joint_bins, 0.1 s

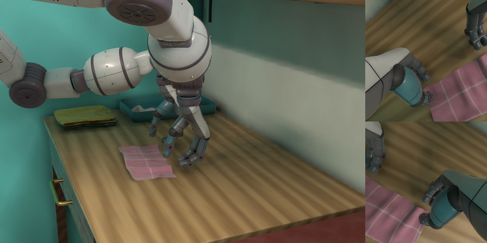R joints 96 21 -119 84 85 -53 68, 650 9 50, -53 8 -84, 85 0 -53, 30, tips 21 33 153, 30 83 155, 6 83 154. L joints 39 20 -22 87 31 -101 18, 654 193 49, -53 -3 -85, -85 8 53, 30, tips 21 -33 153, 30 -83 155, 5 -84 154. Torso joints 552. Base. Camera 288 -1158 543, 30 91 -30, 95 -31 1

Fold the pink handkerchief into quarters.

136 137 124 146 111 133 136 68 128 128 128 128 129 128 128 128 128 130 129 127 127 135 126 118 67 128 128 128 128 127 128 128 127 128 128 128 128 128
